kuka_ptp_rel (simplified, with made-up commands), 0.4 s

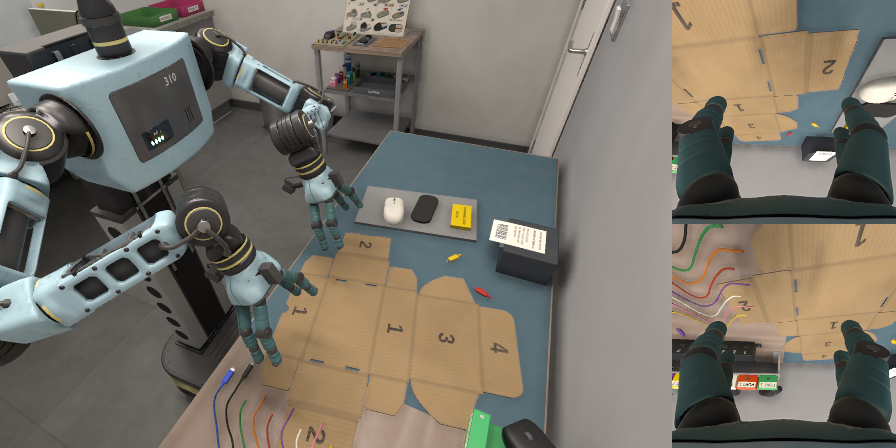R joints 45 58 -45 120 54 -89 -42, 501 -247 967, 41 0 -91, -1 100 0, 112, tips 19 -66 131, 19 66 131, -19 66 131, -19 -66 131. L joints 57 17 -65 104 38 -102 -20, 492 20 948, 40 1 -92, -3 100 0, 112, tips 19 66 131, 19 -66 131, -19 -66 131, -19 66 131. Torso joints 712. Base. Camera 725 -505 1467, -32 67 -67, 92 38 -6

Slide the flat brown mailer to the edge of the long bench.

R: PTP_REL {A1 -0.64, A2 -9.49, A3 -5.75, A4 -15.68, A5 -6.70, A6 9.26, A7 -7.63}
L: PTP_REL {A1 -0.83, A2 -6.79, A3 -3.12, A4 -18.23, A5 -4.37, A6 10.90, A7 -2.14}
